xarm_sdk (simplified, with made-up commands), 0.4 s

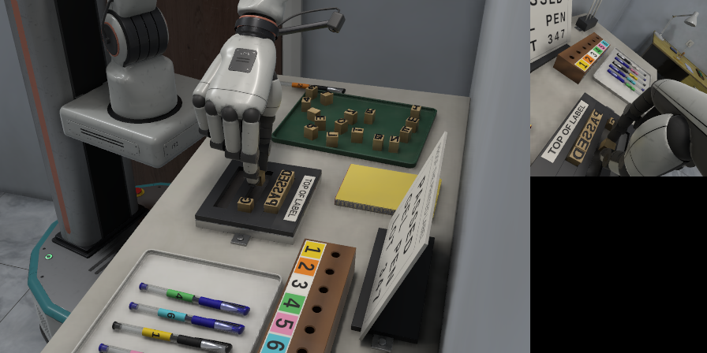R 552 -291 57, 1 -7 -100, 23 -97 7, 0, tips 29 49 176, 30 83 178, 7 57 90, -14 54 83, -30 54 78. Camera 1029 -981 598, -46 70 -55, 84 54 -2
arm.set_servo_cartesian([551.8, -290.5, 56.5, 176.2, 0.5, 13.4])
arm.set_gripper_position(0)
arm.move_thumb(29.3, 49.4, 176.1)
arm.move_index(30.0, 82.9, 178.2)
arm.move_middle(7.3, 57.0, 90.5)
arm.move_ring(-14.1, 53.6, 83.4)
arm.move_little(-30.3, 53.5, 77.7)

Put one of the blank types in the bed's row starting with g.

arm.set_servo_cartesian([552.1, -288.9, 55.7, 176.1, 0.5, 13.4])
arm.move_thumb(30.0, 54.0, 174.8)
arm.move_index(30.0, 78.0, 177.6)
arm.move_middle(7.4, 57.1, 90.4)
arm.move_ring(-14.4, 53.6, 83.3)
arm.move_little(-29.6, 53.6, 77.7)
